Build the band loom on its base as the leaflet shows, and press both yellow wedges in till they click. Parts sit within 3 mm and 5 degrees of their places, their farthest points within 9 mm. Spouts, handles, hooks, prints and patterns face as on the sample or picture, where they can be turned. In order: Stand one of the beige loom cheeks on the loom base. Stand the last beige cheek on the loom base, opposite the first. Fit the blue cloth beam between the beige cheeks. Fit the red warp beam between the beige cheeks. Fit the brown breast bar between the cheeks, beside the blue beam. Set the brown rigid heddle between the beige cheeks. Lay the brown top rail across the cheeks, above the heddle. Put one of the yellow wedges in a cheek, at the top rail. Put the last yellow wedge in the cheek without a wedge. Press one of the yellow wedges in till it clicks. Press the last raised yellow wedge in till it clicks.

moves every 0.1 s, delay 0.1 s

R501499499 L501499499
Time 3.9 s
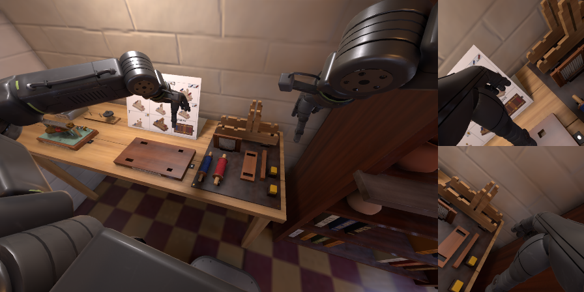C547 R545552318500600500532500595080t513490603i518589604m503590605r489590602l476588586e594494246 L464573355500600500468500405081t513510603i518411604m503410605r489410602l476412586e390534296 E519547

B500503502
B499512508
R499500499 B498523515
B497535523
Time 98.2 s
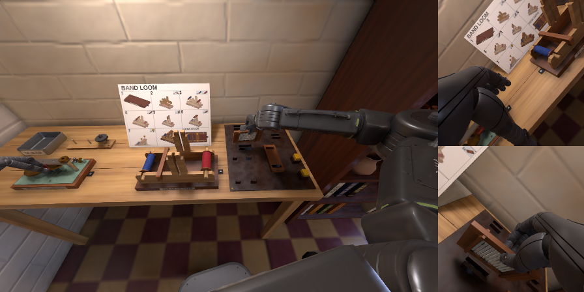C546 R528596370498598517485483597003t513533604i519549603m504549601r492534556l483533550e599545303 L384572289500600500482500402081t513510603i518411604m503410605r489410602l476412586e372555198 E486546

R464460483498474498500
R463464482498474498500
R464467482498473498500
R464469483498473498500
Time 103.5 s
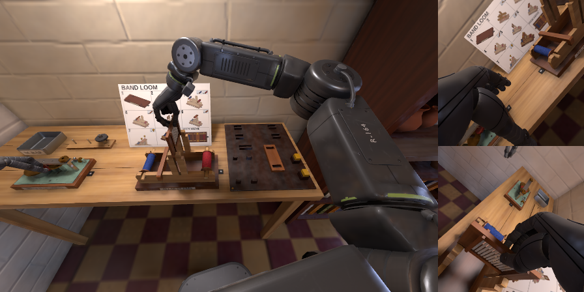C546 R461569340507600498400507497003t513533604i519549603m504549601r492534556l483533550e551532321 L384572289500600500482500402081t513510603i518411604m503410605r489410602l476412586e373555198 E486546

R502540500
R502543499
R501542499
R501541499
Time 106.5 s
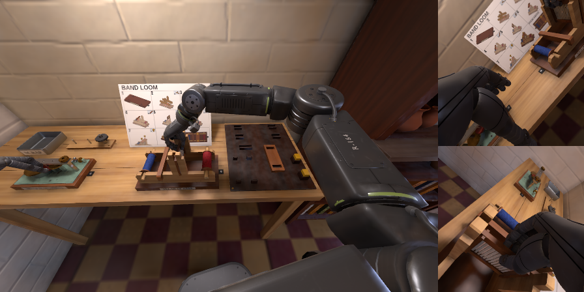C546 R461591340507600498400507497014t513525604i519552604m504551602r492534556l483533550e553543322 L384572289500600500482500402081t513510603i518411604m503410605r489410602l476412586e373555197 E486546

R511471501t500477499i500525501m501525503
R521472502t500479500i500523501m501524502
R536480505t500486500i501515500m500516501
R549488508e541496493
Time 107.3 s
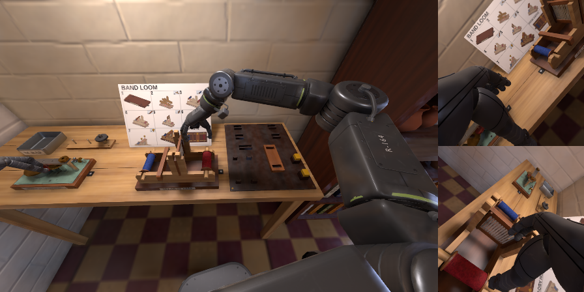C546 R488584345505600499400505497067t513500604i520579605m505580605r492534556l483533550e574541318 L384572289500600500482500402081t513510603i518411604m503410605r489410602l476412586e373555197 E486546

R573515512500500501500e552513477
R573518512500500501500e550514474
R572519512500500501500e545511473
R572521512500500501500
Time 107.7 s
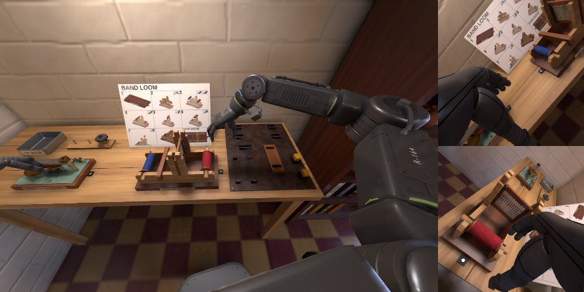C546 R507588349504600499400504497067t513499604i520579605m505580605r492534556l483533550e590545310 L384572289500600500482500402081t513510603i518411604m503410605r489410602l476412586e372555197 E486546

R571522512500500501500
R570525512500500501500
R569526512501500501500
R569528511501500501500
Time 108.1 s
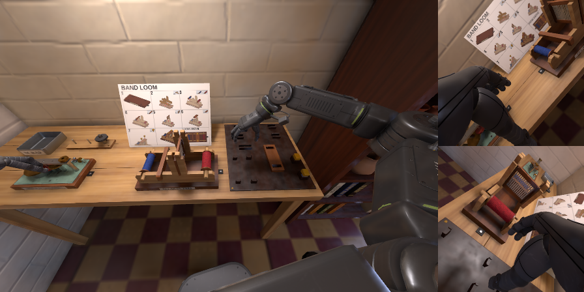C546 R529596353502600500400502497067t513499604i520579605m505580605r492534556l483533550e601549302 L384572289500600500482500402081t513510603i518411604m503410605r489410602l476412586e372555198 E486546

R568530511
R566532511500500501500e516507482
R561534510
R555535509
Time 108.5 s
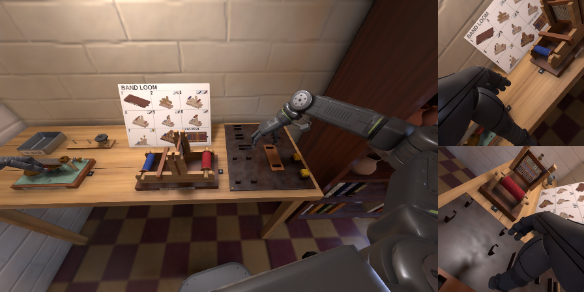C546 R549605357500600500400500497067t513499604i520579605m505580605r492534556l483533550e606552295 L384572289500600500482500402081t513510603i518411604m503410605r489410602l476412586e372555198 E486546

R545534507
R533530505501500500500
R520521503
R510512501
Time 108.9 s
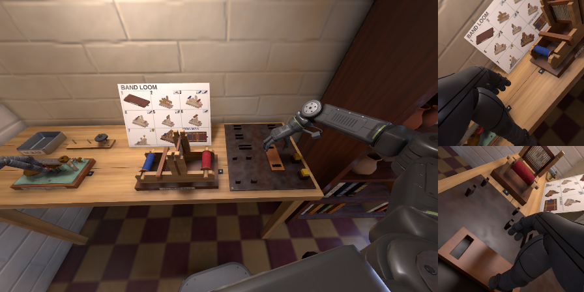C546 R561615359500600500400500497067t513499604i520579605m505580605r492534556l483533550e607555294 L384572289500600500482500402081t513510603i518411604m503410605r489410602l476412586e372555198 E486546

hold
R501501499
hold
hold
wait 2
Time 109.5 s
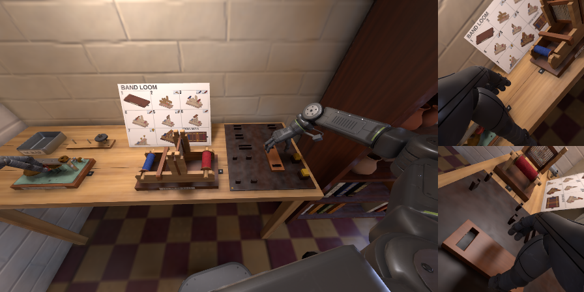C546 R562616359500600501400500497067t513499604i520579605m505580605r492534556l483533550e607555294 L384572289500600500482500402081t513510603i518411604m503410605r489410602l476412586e372555198 E486546

R499499499
hold
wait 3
R499507500
R499515500
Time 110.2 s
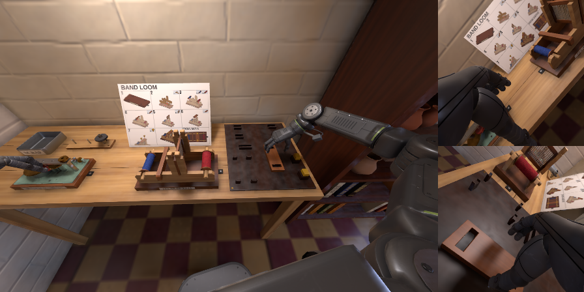C546 R562617359500600501400500497067t513499604i520579605m505580605r492534556l483533550e607556294 L384572289500600500482500402081t513510603i518411604m503410605r489410602l476412586e372555198 E486546

R499523500
R500526499499501500500
R500525499
R500521499
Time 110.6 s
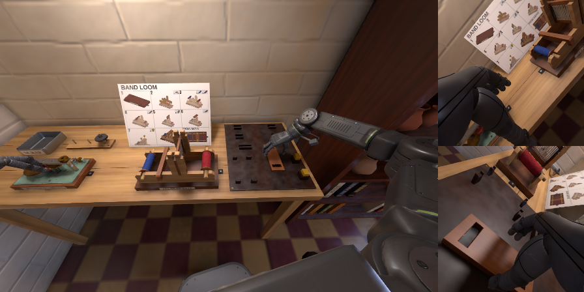C546 R561625359500600500400500498067t513499604i520579605m505580605r492534556l483533550e606558295 L384572289500600500482500402081t513510603i518411604m503410605r489410602l476412586e372555198 E486546

R500514499
hold
hold
hold
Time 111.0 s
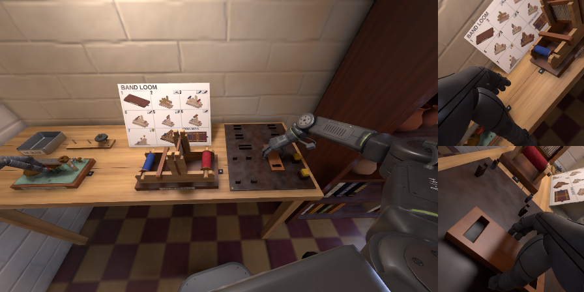C546 R561628359500600500400500498067t513499604i520579605m505580605r492534556l483533550e605560296 L384572289500600500482500402081t513510603i518411604m503410605r489410602l476412586e372555198 E486546

hold
Rt501512501i498495501m498494500
Rt501511501i499494501m498496501
Rt501511501m498497501
Rt501511500i500495500m499497501
Rt501510500i500494500m500496500
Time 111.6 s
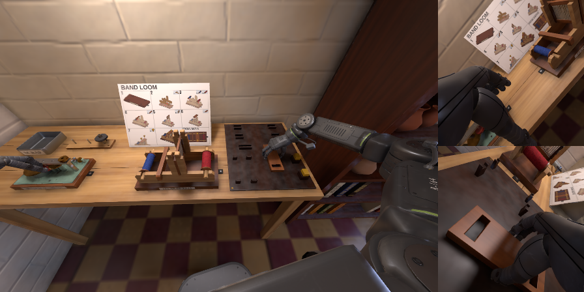C546 R561628359500600500400500498053t514509605i519575606m503576606r492534556l483533550e605560296 L384572289500600500482500402081t513510603i518411604m503410605r489410602l476412586e372555198 E486546

Rt501510500
Rt501510500m500496500
hold
Rt500511500
Rm500496500
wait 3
R499492499
R496484498
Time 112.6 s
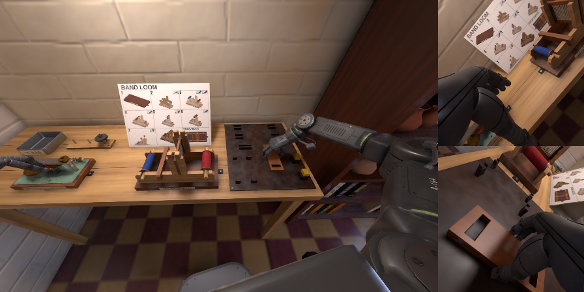C546 R561627359501600500400501498052t514510606i519575606m503575606r492534556l483533550e605560296 L384572289500600500482500402081t513510603i518411604m503410605r489410602l476412586e372555198 E486546

R488474497
R477467494
R464461492e500486502
R453458490e498484504
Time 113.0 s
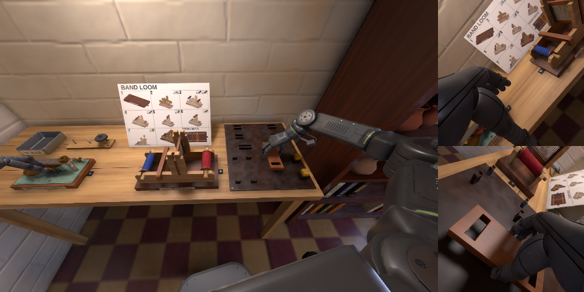C546 R557620358500600500400500498052t514510606i519575606m503575606r492534556l483533550e606557295 L384572289500600500482500402081t513510603i518411604m503410605r489410602l476412586e372555198 E486546

R445456489
R440456488
R437456487500499501500
R436458486
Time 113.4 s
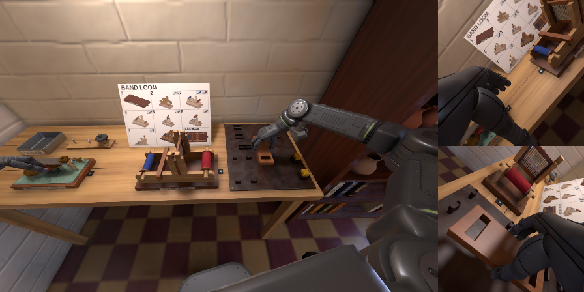C546 R540607355501600500400501498052t514510606i519575606m503575606r492534556l483533550e604552299 L384572289500600500482500402081t513510603i518411604m503410605r489410602l476412586e372555198 E486546

R435460486e479486522
R434461486e473483524
R433461486
R433463485
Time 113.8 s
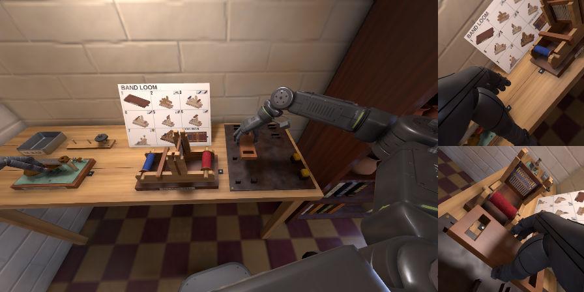C546 R520595351500600500400500497052t514510606i519575606m503575606r492534556l483533550e596548306 L384572289500600500482500402081t513510603i518411604m503410605r489410602l476412586e372555198 E486546

R432465485
R432466485
R431468485e453479524
R430469485
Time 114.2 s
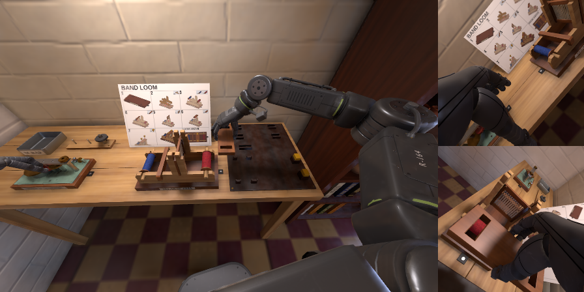C546 R499584347500600500400500497052t514510606i519575606m503575606r492534556l483533550e584543314 L384572289500600500482500402081t513510603i518411604m503410605r489410602l476412586e372555198 E486546

R430473485
R430477485
R435485486
R442492488e449490510
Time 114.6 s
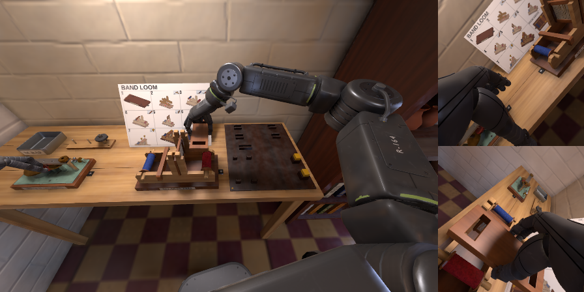C546 R477576343501600499400500497052t514510606i519575606m503575606r492534556l483533550e567537319 L384572289500600500482500402081t513510603i518411604m503410605r489410602l476412586e373555198 E486546

R455502490
R468509493
R482510495
hold
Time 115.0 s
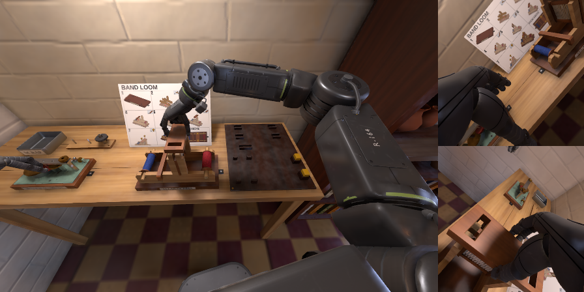C546 R462577340500600500400500497052t514510606i519575606m503575606r492534556l483533550e556536321 L384572289500600500482500402081t513510603i518411604m503410605r489410602l476412586e373555198 E486546

hold
R500500499
hold
hold
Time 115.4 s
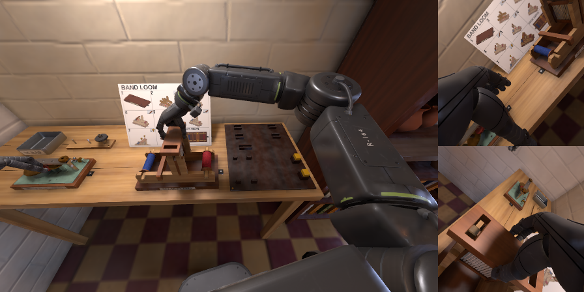C546 R461578340500600500400500497052t514510606i519575606m503575606r492534556l483533550e555536321 L384572289500600500482500402081t513510603i518411604m503410605r489410602l476412586e373555198 E486546

hold
hold
R502499499
R503499499
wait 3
